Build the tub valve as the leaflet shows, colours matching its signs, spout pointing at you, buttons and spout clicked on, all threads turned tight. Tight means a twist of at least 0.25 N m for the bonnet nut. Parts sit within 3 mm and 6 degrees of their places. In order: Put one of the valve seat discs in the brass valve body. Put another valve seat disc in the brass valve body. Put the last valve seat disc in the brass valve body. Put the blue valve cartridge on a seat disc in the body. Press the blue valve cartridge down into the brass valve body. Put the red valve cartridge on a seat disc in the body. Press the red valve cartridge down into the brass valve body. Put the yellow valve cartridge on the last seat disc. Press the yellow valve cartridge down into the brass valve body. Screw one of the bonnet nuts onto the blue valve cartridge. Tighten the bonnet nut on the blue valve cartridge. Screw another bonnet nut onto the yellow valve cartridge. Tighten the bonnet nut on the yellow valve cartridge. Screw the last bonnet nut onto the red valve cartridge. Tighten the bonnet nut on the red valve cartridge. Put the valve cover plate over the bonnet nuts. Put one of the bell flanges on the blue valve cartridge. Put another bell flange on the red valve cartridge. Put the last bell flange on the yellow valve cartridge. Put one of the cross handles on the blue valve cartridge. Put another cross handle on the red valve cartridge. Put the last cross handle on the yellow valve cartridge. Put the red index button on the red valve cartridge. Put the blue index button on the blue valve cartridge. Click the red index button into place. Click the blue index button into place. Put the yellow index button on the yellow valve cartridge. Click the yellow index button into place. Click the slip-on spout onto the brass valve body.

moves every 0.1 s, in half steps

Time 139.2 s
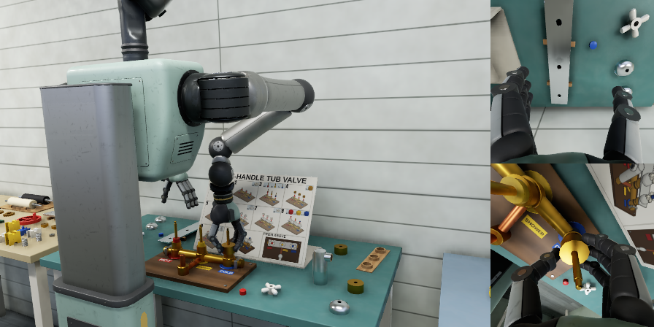C510 R482620552506600501593494536037t500475644i523523646m500530647r477515644e537505553 L427606644500600501415499553126t500576645i523427646m500426647r477425647e363508621

R498498504500614497500i500493498m500484496
R500498506500614497500t500516495m500485497
R502500506502612499500i500494499
R504498505502612499500t500515496e515516487
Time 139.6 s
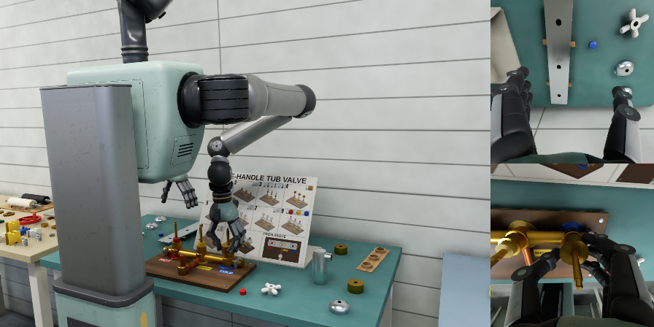C510 R481620553505600497590494456038t500475644i523523646m500530647r477516644e538509552 L427606644500600501415499553126t500576645i523427646m500426647r477425647e363508621

R507498505502612499500r500501501
R507500505500614497500
R508500503499614498500t500514496i500495499m500486497r500501501
R510500502499612498500t500512496r500501500e521514479
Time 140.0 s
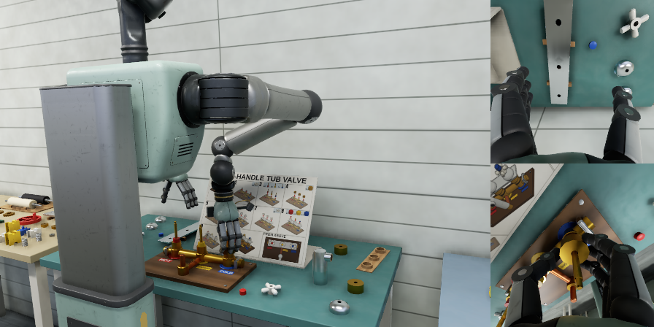C510 R481620554502600494529494405038t500475644i523523646m500530647r477517645e542513549 L427606644500600501415499553126t500576645i523427646m500426647r477425647e363508621

R511500501500614497500t500511497i500495499m500487497r500502500e521514479
R511500498500614497500t500510497i500496499e522518476
R511498498500612497500e525520473
R512500495499614498500e522518473
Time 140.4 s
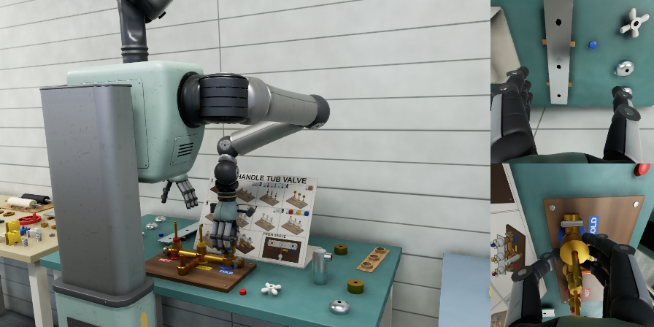C510 R482620554498600495450495414038t500475644i523524646m500530647r477519645e547517544 L427606644500600501415499553126t500576645i523427646m500426647r477425647e363508621

R510500494499612498500e522518473
R510498494499612498500e520516474
R509500492499612498500e519516476
R508500491499614498500e513520478
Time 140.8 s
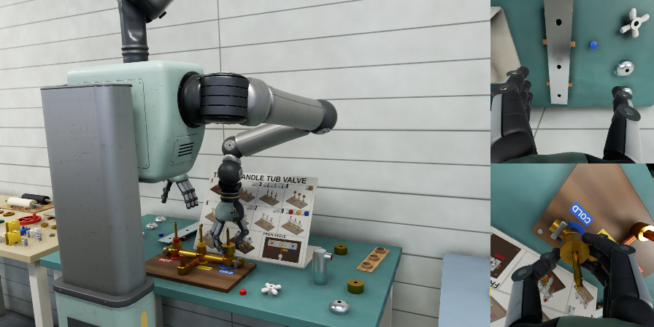C510 R483620554495600498402495479038t500475644i523524646m500530647r477519645e551520539 L427606644500600501415499553126t500576645i523427646m500426647r477425647e363508621

R506498489500614500500e510520478
R505500490500612500500e507518483
R502500490499612498500e500496503
R502498490499612498500e495490510
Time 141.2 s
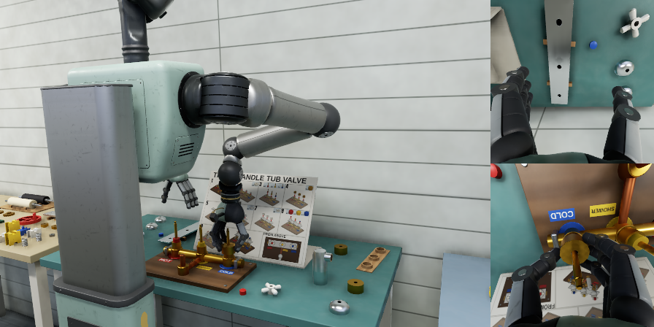C510 R483620553496600503418495557038t500475644i523524646m500530647r477519645e552523537 L428606644500600501415499553126t500576645i523427646m500426647r477425647e363508621

R499500490500612500500t500508498m500489498e492500507
R498500491500614500500t500503499i500499499m500496499e489492515
R498498494500596500500t500499500i500501500m500501500e483488520
R499498496500522500500r500501500
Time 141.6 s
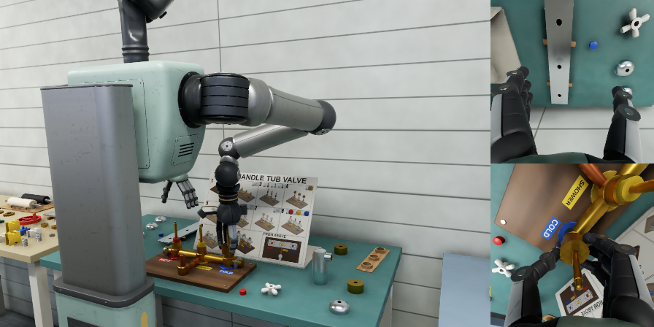C510 R483620553500600505474495596041t500473644i523525646m500532647r477519645e550521540 L428606644500600501415499553126t500576645i523427646m500426647r477425647e363508621

R500500500500438500500t500499500i500501500m500501500r500502500
R501500502500398500500t500499500i500501500e509480498
R503498500500390500500t500497500i500503500m500502500r500504500
R501498502500390500500t500492500i500507500m500506500r500510501e506494495
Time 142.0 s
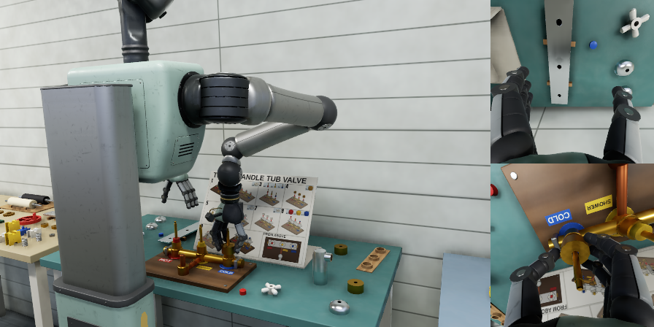C510 R483620553497600503416496555045t500472644i523527646m500534647r477522645e551518540 L427606644500600501415499553126t500576645i523427646m500426647r477425647e363508621

R500498500498390501500t500490500i500509500m500508499r500514501
R500498503500390500500m500506499r500512501
R498500501501392502500m500501499e491480514
R497500500500392500500m500498500
